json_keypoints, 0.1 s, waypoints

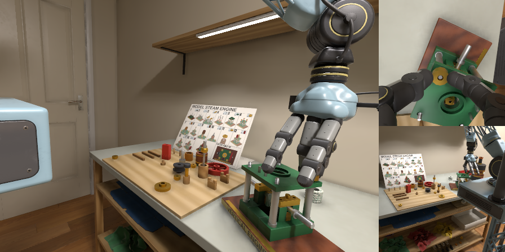R 582 -295 963, -5 1 -100, -98 18 5, 18, tips 0 -24 175, 30 126 155, 0 17 176, -30 126 155. Camera 132 -349 1096, 73 66 -15, 68 -74 5
{"arm": {"points": [587.3, -296.0, 1082.9, 600.5, -298.7, 962.1, 562.9, -291.9, 963.9], "thumb": [0.0, -24.4, 175.4], "index": [30.3, 126.2, 155.5], "middle": [0.0, 17.2, 176.4], "ring": [-30.3, 125.9, 155.5]}}

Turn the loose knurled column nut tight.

{"arm": {"points": [589.1, -296.2, 1082.3, 595.3, -297.3, 961.9, 571.6, -293.7, 963.0], "thumb": [0.0, -23.4, 175.4], "index": [30.3, 126.3, 155.4], "middle": [0.0, 12.2, 174.4], "ring": [-30.3, 125.3, 156.0]}}
